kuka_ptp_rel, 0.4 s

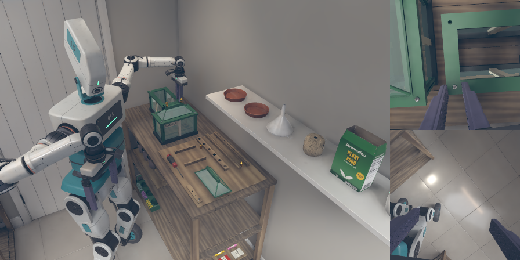R joints 159 73 -130 120 -62 105 -136, 320 -349 342, 0 0 -100, 0 -100 0, 128. L joints 70 111 -77 79 -82 88 -159, 205 703 179, -3 -2 -100, -79 61 1, 25. Torso joints 397. Base. Camera 888 -999 1159, -26 79 -56, 95 32 0

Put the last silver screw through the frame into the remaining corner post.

R: PTP_REL {A1 0.04, A2 -0.10, A3 0.05, A4 -0.14, A5 0.10, A6 0.07, A7 -0.04}
L: PTP_REL {A1 0.19, A2 -1.66, A3 15.87, A4 -0.88, A5 -3.52, A6 15.30, A7 4.61}
SET_torso({t1 -1.0})
